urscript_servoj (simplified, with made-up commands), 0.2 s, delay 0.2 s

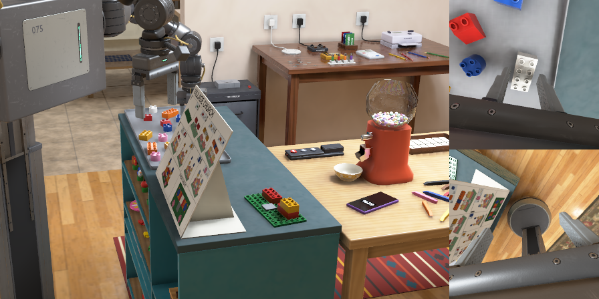R joints 141 -1 -131 108 -36 38 -161, 456 -38 363, 0 0 -100, 0 -100 0, 110. L joints 93 120 -127 90 -56 -1 2, 52 719 37, 0 0 -100, 84 54 0, 44. Torso joints 776. Base. Camera 1295 -1184 803, -47 81 -36, 86 51 2
right: servoj([2.4618, -0.0241, -2.2791, 1.8835, -0.6272, 0.6554, -2.8121])
right: rq_move(0)
left: servoj([1.6204, 2.1018, -2.2124, 1.5659, -0.9761, -0.0210, 0.0304])
left: rq_move(152)
set_torso([0.776])
set_base([0.000, 0.000, 0.0000])

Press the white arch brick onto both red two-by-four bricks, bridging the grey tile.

left: servoj([1.6540, 2.0878, -2.2805, 1.5409, -0.9366, -0.0226, 0.0254])
set_base([0.000, 0.000, -0.0004])
